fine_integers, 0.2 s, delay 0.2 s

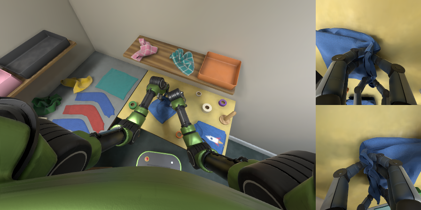R 535 -63 33, -3 11 -99, -80 59 9, 0, tips 0 -7 142, 12 6 144, -12 5 144. L 586 32 47, -12 1 -99, 79 -61 -10, 1, tips 0 8 141, 12 -11 144, -12 -9 144. Base. Camera 97 8 876, 45 6 -89, 13 -99 0
53452,-6332,3347,-13945,27848,1721,0,0,-663,14196,1151,632,14393,-1152,544,14361,58590,3224,4723,-27605,-13595,1698,148,0,848,14137,1151,-1072,14441,-1152,-949,14434,0,0,0

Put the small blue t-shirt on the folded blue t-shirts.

54073,-6857,3455,-13791,27834,1675,0,0,-1080,14354,1151,1084,14547,-1152,1087,14507,58589,3229,4717,-27607,-13596,1699,0,0,-524,13465,1152,190,13917,-1152,182,13975,-7,-23,3
